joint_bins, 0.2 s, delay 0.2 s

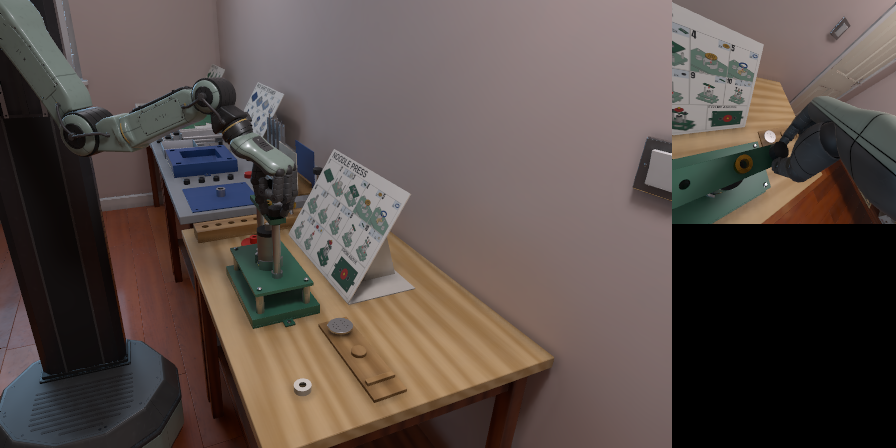R joints -51 27 87 -5 -76 4, 504 524 1011, 4 -2 -100, 70 72 2, 13, tips 18 34 149, 21 78 150, 8 54 83, -14 51 74. Torso joints 765. Base. Camera 1431 277 1397, -84 36 -40, 38 93 3

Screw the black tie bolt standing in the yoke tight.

128 128 128 128 128 128 43 123 128 128 133 128 128 128 128 128 128 128 128 128 128 128 128
